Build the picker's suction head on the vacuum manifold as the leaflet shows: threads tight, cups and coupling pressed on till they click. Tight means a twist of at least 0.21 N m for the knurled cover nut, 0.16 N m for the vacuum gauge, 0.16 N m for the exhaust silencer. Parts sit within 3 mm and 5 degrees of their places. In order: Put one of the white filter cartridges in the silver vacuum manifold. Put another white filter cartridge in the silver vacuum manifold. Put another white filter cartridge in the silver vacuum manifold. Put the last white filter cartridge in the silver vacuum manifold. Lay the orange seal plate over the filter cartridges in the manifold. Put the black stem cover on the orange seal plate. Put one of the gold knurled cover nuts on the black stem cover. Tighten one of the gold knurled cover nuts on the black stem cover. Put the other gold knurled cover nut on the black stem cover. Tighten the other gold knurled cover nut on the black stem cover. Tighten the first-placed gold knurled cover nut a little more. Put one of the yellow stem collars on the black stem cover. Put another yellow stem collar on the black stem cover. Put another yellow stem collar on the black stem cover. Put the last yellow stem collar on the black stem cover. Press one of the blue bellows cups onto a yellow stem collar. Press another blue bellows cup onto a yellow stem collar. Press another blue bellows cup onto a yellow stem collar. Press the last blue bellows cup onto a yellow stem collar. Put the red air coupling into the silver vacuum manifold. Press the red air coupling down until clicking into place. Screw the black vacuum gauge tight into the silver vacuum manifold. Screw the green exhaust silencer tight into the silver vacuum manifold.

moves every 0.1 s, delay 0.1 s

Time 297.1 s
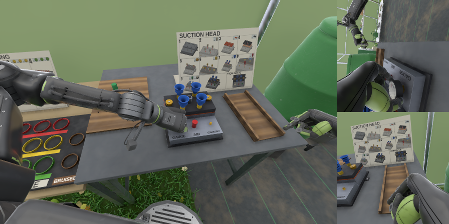C549 R605601317429570508510499600000t521544580i517547624m506543574r490540566l478539560e621595221 L509608327518582554406499533022t517478624i514426625m507456565r490460558l479460552e405548311 E510549

L499500499499505499500t499466489m500499499r499499499l500499499
L499499499500499500500
hold
Lt498467489i507538486r500498499l500499500
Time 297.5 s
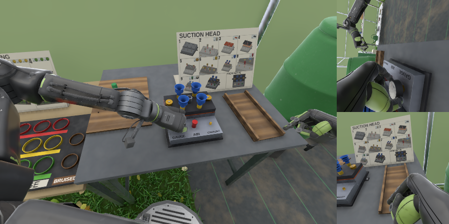C549 R605601317429570508510499600000t521544580i517547624m506543574r490540566l478539560e621595221 L509608327519582554406499535022t518478624i514425625m507455563r490459557l478459551e404547311 E510549

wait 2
Lt497474492i505530491
Lt499491498i502510498
Lt500501500i500499500r500501500
Lt500503500i500497500
Lt500505500i500496500
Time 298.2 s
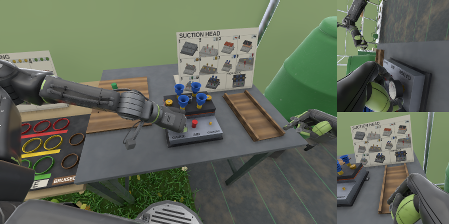C549 R605601317429570508510499600000t521544580i517547624m506543574r490540566l478539560e621595220 L509608327519582554406499534026t518480624i514423625m507455563r490458556l478458551e404547311 E510549

Lt499508500i501494500m500501505r500501504l500501501
Lt498506500i501497500m500502507l501503503
Li501500500m500501507r500501507l501502506
L499497500t499500500m500500506l501502505
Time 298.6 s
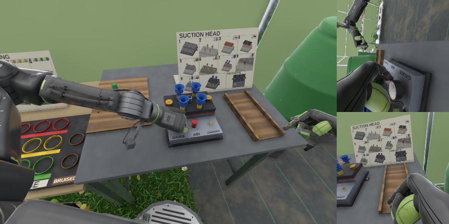C549 R605601317429570508510499600000t521544580i517547624m506543574r490540566l478539560e621595220 L509608327519582554406499535034t516487624i514418625m507457569r490459560l478460553e404547311 E510549

L498488500r500500504
L496478502t499494501i500505500m499500503r500500503l500500503
L486474511500497500500
L475475521500493500500i500505500
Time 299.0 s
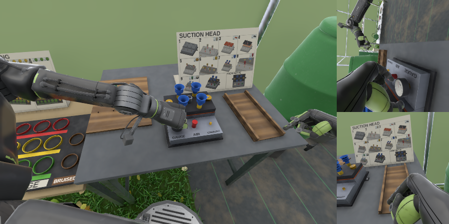C549 R605601317429570508510499600000t521544580i517547624m506543574r490540566l478539560e621595220 L507602328519582554406499534030t515484624i515422625m506457574r490460565l479461558e403543310 E510549

L466482528499490499500t500496500i500505500
L462489532498487499500t501492499i501509499m500499499r500500499
L460494535499485500500t500498500i500503500m500499500r500501500
L460498535499484500500t500489498i501511498m500500499r500500499l500500499e484501484
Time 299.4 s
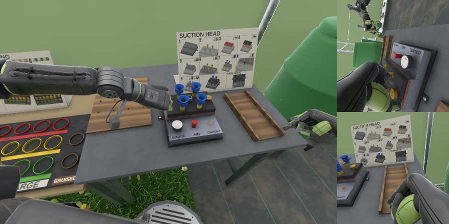C549 R605601317429570508510499600000t521544580i517547624m506543574r490540566l478539560e621595221 L493595342511583555402501518019t516477624i515430625m506457573r490460566l479461559e394539302 E510549

L461500534498483500500t499502500i499498500m500500501r500500501l501500500e488501487
L462500534498482500500e489503489
L463502533499481500500i499494501l500500501e492504492
L463503533499482500500e494503494
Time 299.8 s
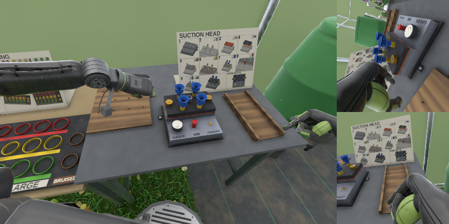C549 R605601317429570508510499600000t521544580i517547624m506543574r490540566l478539560e621595221 L475595357496584554400501492020t515477624i515429625m506457574r490460566l479461559e388540296 E510549

L463504533499482500500e496503496
L463505533499481500500e499502499
L462505534499482500500
L461504535499483500500
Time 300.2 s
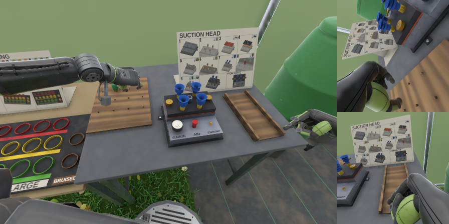C549 R605601317429570508510499600000t521544580i517547624m506543574r490540566l478539560e621595220 L458598372482585549407501464022t514479624i515428625m506456574r490460566l479461560e386541294 E510549

L461505535499484500500
L462506534499486500500
L464506532500488500500
L467506529500490500500e507501508
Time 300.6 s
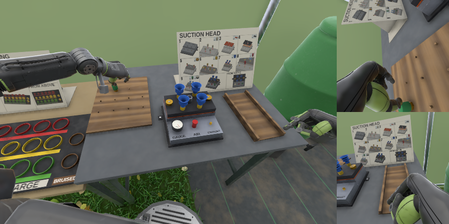C549 R605601317429570508510499600000t521544580i517547624m506543574r490540566l478539560e621595220 L441600387472587541417500444022t514479624i515428625m506456574r490460566l479461560e388543296 E510549

L473505523500494500500e506499506
L481502515
L490501507501499500500
hold
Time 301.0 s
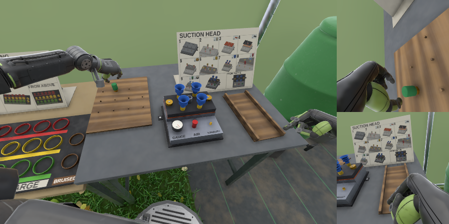C549 R605601317429570508510499600000t521544580i517547624m506543574r490540566l478539560e621595220 L431603396470587539422500438022t514479624i515428625m506456574r490460566l479461560e390544299 E510549

hold
hold
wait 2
L501499499
hold
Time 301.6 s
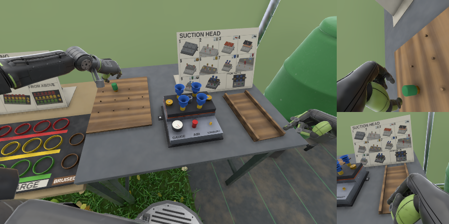C549 R605601317429570508510499600000t521544580i517547624m506543574r490540566l478539560e621595220 L431603397469587539422501437022t514479624i515428625m506456574r490460566l479461560e390544299 E510549

hold
hold
L498508498
L496518497500500501500
L496520498
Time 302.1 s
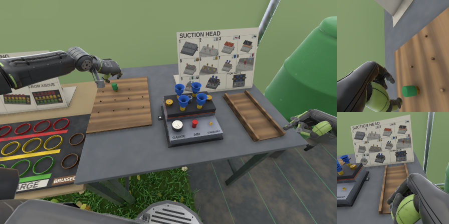C549 R605601317429570508510499600000t521544580i517547624m506543574r490540566l478539560e621595220 L431604396469587539422501437022t514479624i515428625m506456574r490460566l479461560e390544299 E510549

L498516499
L500511499
L500508498
L500504499500499500500
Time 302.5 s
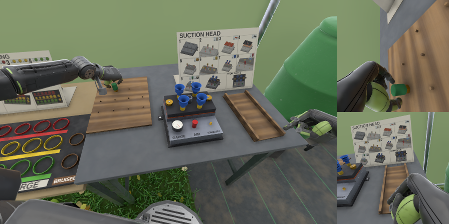C549 R605601317429570508510499600000t521544580i517547624m506543574r490540566l478539560e621595220 L430612396469587539422500437022t514479624i515428625m506456574r490460566l479461560e391547300 E510549

hold
hold
Lt500494500i500505500
hold
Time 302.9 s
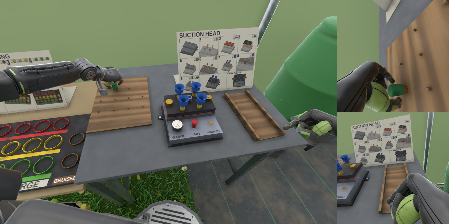C549 R605601317429570508510499600000t521544580i517547624m506543574r490540566l478539560e621595220 L430614396468587539423500436021t514478624i515428625m506456574r490460566l479461560e391548300 E510549

Li500505500
Lt500496500i500505500
Lt500496500i500505500
Lt500501500i500503500
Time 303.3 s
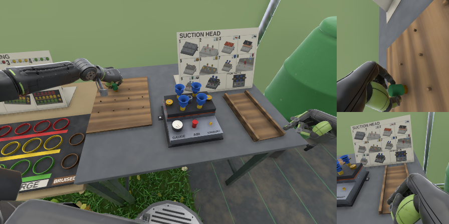C549 R605601317429570508510499600000t521544580i517547624m506543574r490540566l478539560e621595220 L430614396468587539423500436013t515473625i515433626m506457574r490460566l479461560e391548300 E510549

Lt501494498i501507498m500500499r500500499l500500499
Lt502487496i502513496m500500497r500500497l501500497
L500497499t502482495i503517495
L500490498i502516495m500500497r500500497l501499497
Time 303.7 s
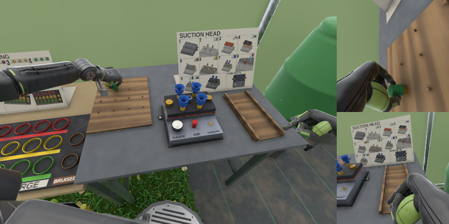C549 R605601317429570508510499600000t521544580i517547624m506543574r490540566l478539560e621595220 L430614396468587539423500436011t515472624i516435625m506456572r490460564l479461558e391548300 E510549

L502481495t501483495m500500497r500500497l501500497
L510475486500501500500m500500497r500500497l500500498
L518473477m500500497r500500497l500500498
L524472470e492488489
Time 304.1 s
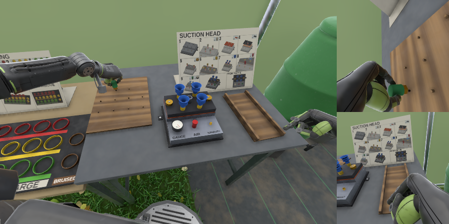C549 R605601317429570508510499600000t521544580i517547624m506543574r490540566l478539560e621595220 L433606392469587539422500437011t515471624i515435625m506456569r490460561l479461555e389546298 E510549

L529474466i503516495m500500497r500499497l500499498e494488491
L532476466499501500500
L533478467499502500500m500500497l500499498
L534479468r499499498
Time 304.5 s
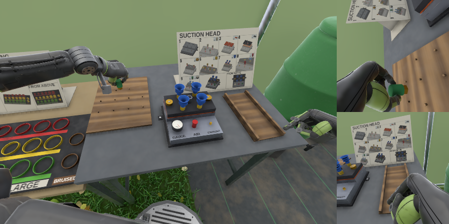C549 R605601317429570508510499600000t521544580i517547624m506543574r490540566l478539560e621595221 L446595378469587539422500438010t515471624i516435625m506456565r491459558l479459553e386541294 E510549

L536479468500501500500
L538480470500502500500m500499499l500499499e509487508
L539482470t502483495m500499499r500498499e514484512
L540483471499501500500e518484515
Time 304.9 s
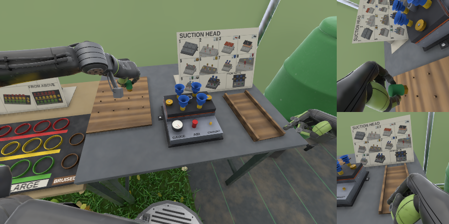C549 R605601317429570508510499600000t521544580i517547624m506543574r490540566l478539560e621595221 L462586364470586540420500440011t515471624i516435625m506456563r490458556l478458551e388537296 E510549

L540484473500502500500e522484516
L541485474500502500500e527483518
L543486474e531481519
L544488475499502500500
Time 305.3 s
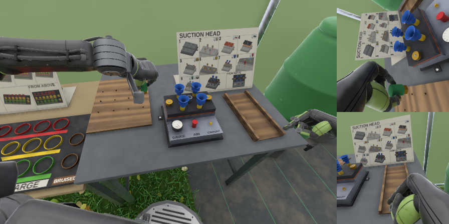C549 R605601317429570508510499600000t521544580i517547624m506543574r490540566l478539560e621595220 L480580353471586541419500442011t515471624i516435625m506455563r490457556l478458551e398530303 E510549

L544489477
L545490479500502500500
L546493480e546484515
L547496481500502499500
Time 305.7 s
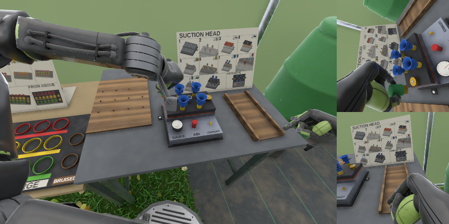C549 R605601317429570508510499600000t521544580i517547624m506543574r490540566l478539560e621595220 L500576343471587541417499444011t515471624i516435625m506455563r490457556l478458551e415523311 E510549

L547498483
L547502485500501500500
L547506487500501500500e552498506
L546512489500502499500e552502503
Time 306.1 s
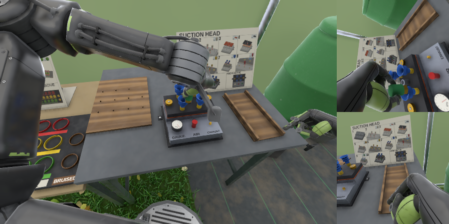C549 R604601317429570508510499600000t521544580i517547624m506543574r490540566l478539560e621595220 L522576336472587541416499445011t515471624i516435625m506455563r490457556l478458551e437519316 E510549

L543519491
L537528493
L530534495501501500500
L518534498
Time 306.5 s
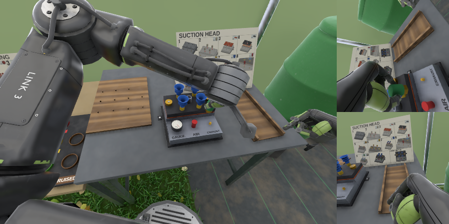C549 R604601317429570508510499600000t521544580i517547624m506543574r490540566l478539560e621595221 L540587332473587541416499446011t515471624i516435625m506455563r490457556l478458551e457523318 E510549

L508531499500501499500
L502523499
L499516499e505508501
L499508499
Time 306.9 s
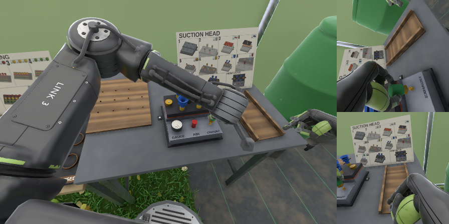C549 R604601317429570508510499600000t521544580i517547624m506543574r490540566l478539560e621595220 L544599332473587542415499447011t515471624i516435625m506455563r490457556l478458551e465531319 E510549

hold
L499499499
hold
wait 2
L498499499
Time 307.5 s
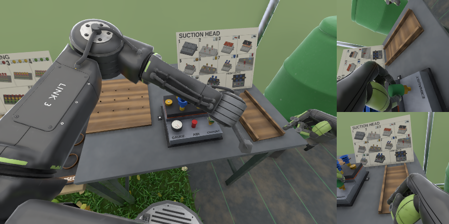C549 R604601317429570508510499600000t521544580i517547624m506543574r490540566l478539560e621595220 L544601332474587542415500447011t515471624i516435625m506455563r490457556l478458551e465532319 E510549

hold
hold
Lt503483495
hold
hold
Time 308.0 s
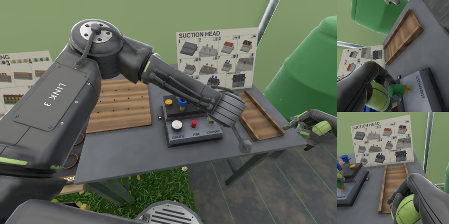C549 R604601317429570508510499600000t521544580i517547624m506543574r490540566l478539560e621595220 L544601332474587542415500447011t515471624i516435625m506455563r490457556l478458551e465532319 E510549

L499499500
L499500501
L499501501
L499503500
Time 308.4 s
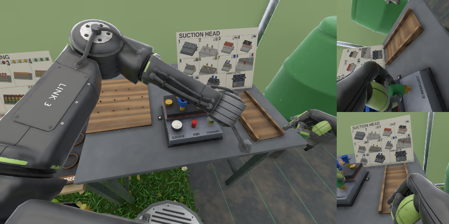C549 R604601317429570508510499600000t521544580i517547624m506543574r490540566l478539560e621595220 L544601333474587542415500447011t516471624i516435625m506455563r490457556l478458551e465532319 E510549

L499504499
L499504499
L499503499
L499503499
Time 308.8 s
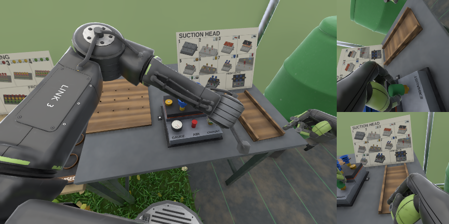C549 R604601317429570508510499600000t521544580i517547624m506543574r490540566l478539560e621595220 L544603333474587542415500447011t516471624i516435625m506455563r490457556l478458551e465534319 E510549

L499502499
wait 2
Lt501491498i501508498
Lt500499500i500500501
Lt500502500i500498500
Lt500503500i500497500
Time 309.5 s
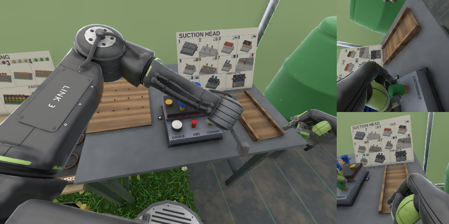C549 R604601317429570508510499600000t521544580i517547624m506543574r490540566l478539560e621595221 L544604333474587542415500447013t516473624i516434626m506455563r490457556l478458551e466534320 E510549

hold
hold
L506499498m500501502r500501502l500501501e508506499
L520499494m500501506r500502504l500502504e517519499
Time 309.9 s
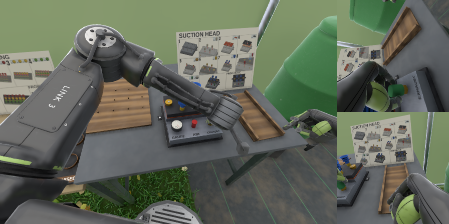C549 R604601317429570508510499600000t521544580i517547624m506543574r490540566l478539560e621595220 L544604333474587542415500447017t516475624i516432626m506455563r490457556l478458551e466535319 E510549

L518500497r500501503l500501503e512525501
L500499505t501493499m500500505e495518504
L487499515501500500500t500492499m500500502r500500502l501500502
L487500524t497492499
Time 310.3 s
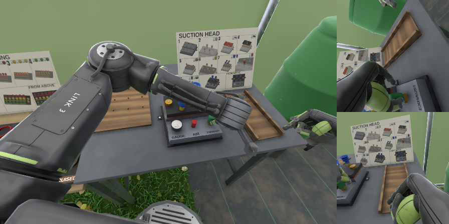C549 R604601317429570508510499600000t521544580i517547624m506543574r490540566l478539560e620595221 L548604333474587541415499447021t520480625i516432626m506457570r490458559l478459554e468542321 E510549

L482501519t493491499r500500502
L469501501t491484498r500501501
L475500484
L497499481t499500500i499500500m500500502r500500502l500500502
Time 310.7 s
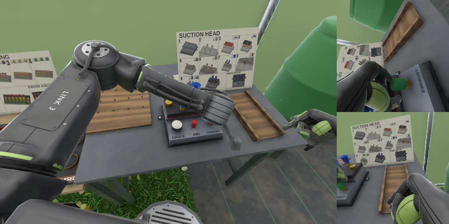C549 R604601317429570507510499600000t521544580i517547624m506543574r490540566l478539560e621595220 L539605335473587542415500447012t514472624i516432626m506457570r490459562l479460556e460543322 E510549

L510499479t501504501r500500502e519496496
L510498473i500505499m500500502r500500502e518495496
L514498482i502510498l500501501
L526499504i502514498e522513496
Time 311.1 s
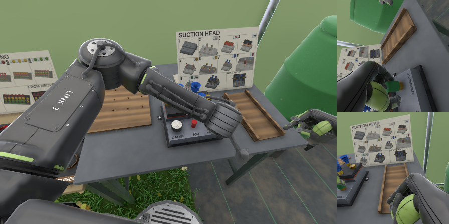C549 R604601316429570508510499600000t521544580i517547624m506543574r490540566l478539560e620595220 L542605327473587542415500447018t515474624i514424626m506457572r490459564l478460558e463541321 E510549

L523499518i501505499m500500501r500500501e514518498
L501500519t500501500i500500501m500500502l501500501e496512502
L487500519r500500501e486503504
L487500525t496497499i500499500
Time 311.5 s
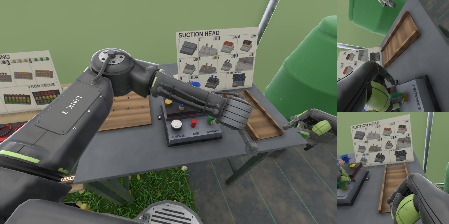C549 R604601317429570508510499600000t521544580i517547624m506543574r490540566l478539560e620595221 L548604333473587542415499447019t521478625i515432626m506457573r490459565l479461559e467546321 E510549

L481501519t491494499
L470501500t491487499
L475500483
L497499480t500499500i499499500
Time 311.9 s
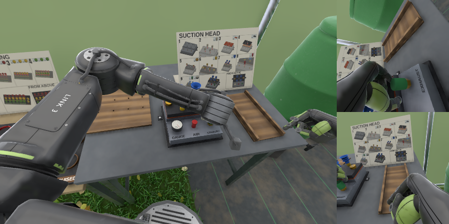C549 R604602317429570507510499600000t521544580i517547624m506543574r490540566l478539560e621595220 L539605335473587542415500447015t513474624i516432625m506457574r490459565l479461559e459546322 E510549

L511499479t502501500r500500501
L510498473i501505500
L514499482t501501500i502510499
L526499504i502514498
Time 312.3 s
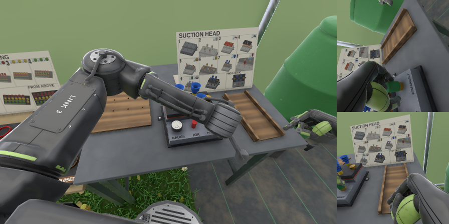C549 R604602316429570508510499600000t521544580i517547624m506543574r490540566l478539560e620595220 L542605327473587542415500447019t515475624i514424626m506457574r490459566l479461559e462547322 E510549

Re500500500 L523499518i501506499e516514496
L502499518i499500500
L487500518i499498501
L487500525
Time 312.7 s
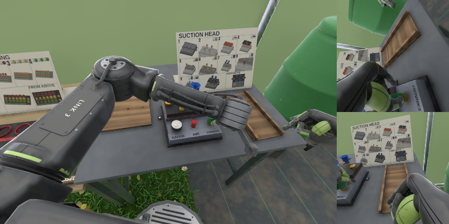C549 R604602317429570508510499600000t521544580i517547624m506543574r490540566l478539560e620595221 L548605333473587542415499448018t521478625i515433625m506457574r490459566l479461559e467551321 E510549

L481501519t491495499i500499500
L468501501t490488499
L474501484t495491499
L497499481t500498500
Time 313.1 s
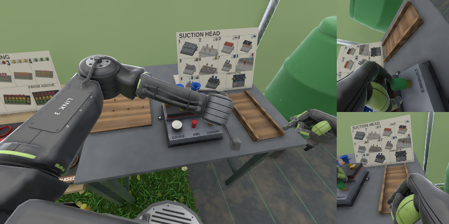C549 R604602317429570507510499600000t521544580i517547624m506543574r490540566l478539560e621595220 L539605335473587542415499447016t513475624i515431625m506457574r490459566l479461559e458551322 E510549

L511498479t502501500
L510498473e518499497
L514499481i502510499e519499496
L527498503i502514498e524508494
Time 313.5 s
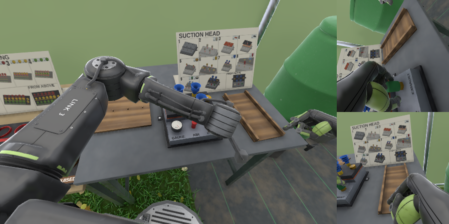C549 R604602316429570508510499600000t521544580i517547624m506543574r490540566l478539560e620595220 L542605327473587542415500447019t515475624i514424626m506457574r490459566l479461559e461551322 E510549

L523498518i501506499e515516496
L502500519i500500501e496508501
L487500518i500498501e484500504
L487500524t496497500e486502503
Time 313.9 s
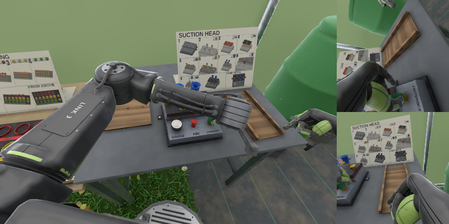C549 R604601317429570508510499600000t521544580i517547624m506543574r490540566l478539560e621594221 L548604333473587542415499448019t521478624i515432626m506457574r490459566l479461559e466554321 E510549

L482501519t491495500e481500504
L469502501t490488499
L474501483t495491499
L496497480t500498500
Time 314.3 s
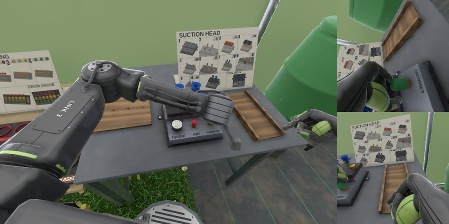C549 R604601317429570507510499600000t521544580i517547624m506543574r490540566l478539560e621595220 L539605335473587542415499447016t513475624i516431626m506457574r490459566l479461559e458554322 E510549

L510498479t502501500
L510498474i500506499
L514499482i501511498
L527499503i502515498
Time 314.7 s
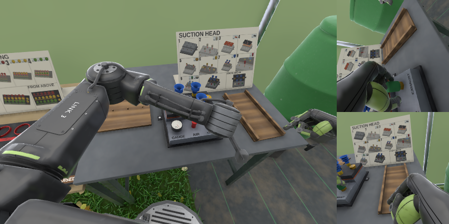C549 R604601316429570508510499600000t521544580i517547624m506543574r490540566l478539560e620595220 L542605327473587542415500447019t515475624i514424626m506457574r490459566l479461559e461555322 E510549

L523499518i501506499e518508495
L501499518i500499500e496512500
L487499518
L487500525
